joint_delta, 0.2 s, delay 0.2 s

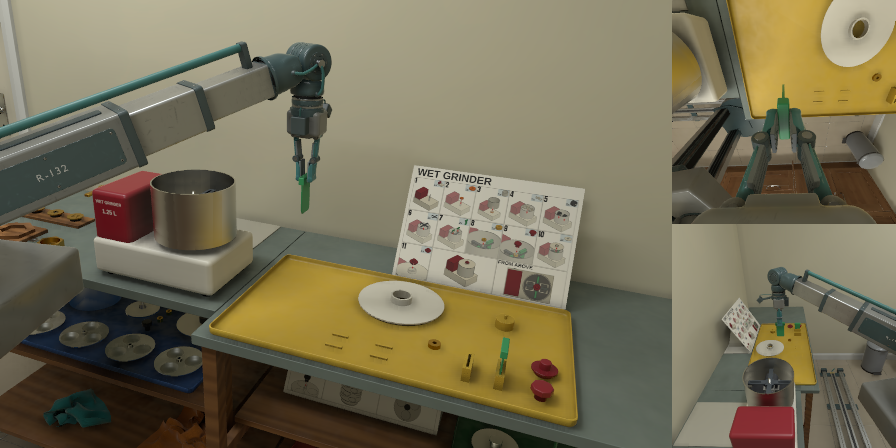R joints -45 107 112 118 -1 -106 -33, 521 467 316, 1 0 -100, 98 -21 1, 12. Torso joints 637. Base. Camera 722 -640 654, -11 92 -37, 99 14 5

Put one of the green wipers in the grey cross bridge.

R392529492492504469607488
